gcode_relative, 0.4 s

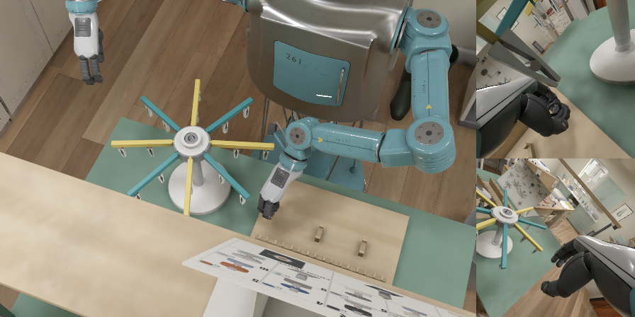R 426 -420 333, 0 0 -100, 94 34 0, 44, tips 15 17 124, 22 76 125, 4 76 125. L 470 29 57, 1 0 -100, -98 18 0, 32, tips 14 -24 124, 21 -72 125, 4 -69 124. Base. Camera 1098 232 1400, -46 -21 -86, -38 92 -2

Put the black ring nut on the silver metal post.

T2 G91 G1 X0.3 Y-7.7 Z85.4 A-0.1 B-0.2 C-5.4 S16.7
